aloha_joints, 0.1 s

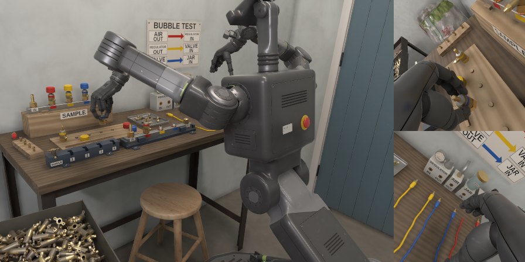R joints 119 58 -71 122 -96 98 -119, 452 -223 235, 0 0 -100, 100 0 0, 96, tips 15 -12 123, 21 106 124, 4 106 125, -13 107 122, -28 104 102. L joints 128 31 -125 84 88 -99 132, 577 297 87, 0 1 -100, -4 -100 -1, 15, tips 16 -32 124, 24 -62 125, 6 -61 125, -10 -42 56, -22 -42 51. Torso joints 167. Base. Camera -509 857 479, 67 -66 -35, -69 -73 6
[2.230, 0.535, -2.180, 1.465, 1.536, -1.725, 2.303, 0.16, 0.016, -0.032, 0.124, 0.024, -0.062, 0.125, 0.006, -0.061, 0.125, -0.010, -0.042, 0.056, -0.022, -0.042, 0.051, 2.085, 1.015, -1.240, 2.121, -1.682, 1.707, -2.070, 1.00, 0.015, -0.012, 0.123, 0.021, 0.106, 0.124, 0.004, 0.106, 0.125, -0.013, 0.107, 0.122, -0.028, 0.104, 0.102, 0.167, 0.000, 0.000, 0.000]

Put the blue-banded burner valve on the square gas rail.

[2.248, 0.469, -2.119, 1.562, 1.613, -1.801, 2.453, 0.00, 0.016, -0.047, 0.119, 0.023, -0.055, 0.123, 0.006, -0.053, 0.122, -0.010, -0.043, 0.056, -0.022, -0.042, 0.051, 2.084, 1.016, -1.240, 2.121, -1.683, 1.706, -2.070, 1.00, 0.015, -0.012, 0.123, 0.021, 0.106, 0.124, 0.004, 0.106, 0.125, -0.013, 0.107, 0.122, -0.028, 0.104, 0.102, 0.168, 0.000, 0.000, 0.000]
